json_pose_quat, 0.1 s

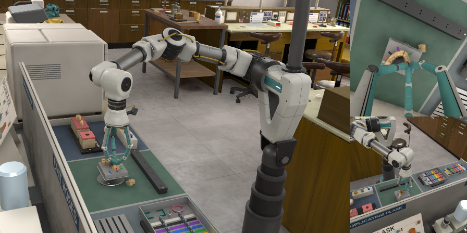R 668 17 84, 1 0 -100, 0 100 0, 0, tips 0 -8 199, 7 2 200, -1 0 197. Base. Camera 925 1221 784, -33 -86 -39, -94 33 8
{"arm": {"position": [0.668, 0.017, 0.084], "rotation": [0.003, 0.002, 1.000, 0.002], "gripper": 0.000, "thumb": [0.000, -0.008, 0.199], "index": [0.007, 0.002, 0.200], "middle": [-0.001, 0.000, 0.197]}, "base": [0.000, 0.000, 0.000]}

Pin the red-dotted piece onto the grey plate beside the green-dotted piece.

{"arm": {"position": [0.665, 0.018, 0.068], "rotation": [-0.002, 0.001, 1.000, 0.001], "gripper": 0.015, "thumb": [0.000, 0.008, 0.193], "index": [-0.014, -0.008, 0.190], "middle": [0.016, -0.009, 0.190]}}
